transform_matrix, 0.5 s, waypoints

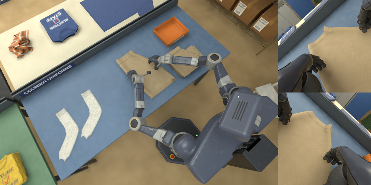R 676 -103 841, -1 3 -100, 99 12 0, 70, tips 15 4 125, 21 89 125, 4 89 125, -13 90 122, -28 92 108. L 677 98 841, 0 -3 -100, -99 13 0, 70, tips 15 -4 124, 21 -89 125, 4 -89 125, -12 -89 122, -27 -91 109. Base. Camera 209 383 2016, 27 -19 -94, -60 -80 -1
right matrix: -0.123 0.992 -0.006 0.676 0.992 0.123 0.026 -0.103 0.026 -0.002 -1.000 0.841; gripper: 0.070; thumb: 0.015 0.004 0.125; index: 0.021 0.089 0.125; middle: 0.004 0.089 0.125; ring: -0.013 0.090 0.122; little: -0.028 0.092 0.108
left matrix: -0.134 -0.991 -0.001 0.677 -0.990 0.134 -0.032 0.098 0.032 -0.004 -0.999 0.841; gripper: 0.070; thumb: 0.015 -0.004 0.124; index: 0.021 -0.089 0.125; middle: 0.004 -0.089 0.125; ring: -0.012 -0.089 0.122; little: -0.027 -0.091 0.109
base: 0.000 0.000 0.000

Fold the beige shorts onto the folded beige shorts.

right matrix: -0.124 0.992 -0.005 0.676 0.992 0.124 0.026 -0.101 0.026 -0.002 -1.000 0.821; thumb: 0.015 0.005 0.124; ring: -0.012 0.089 0.122; little: -0.028 0.091 0.108
left matrix: -0.135 -0.991 -0.001 0.677 -0.990 0.135 -0.032 0.093 0.032 -0.004 -0.999 0.821; thumb: 0.015 -0.005 0.124; ring: -0.012 -0.090 0.122; little: -0.027 -0.092 0.109
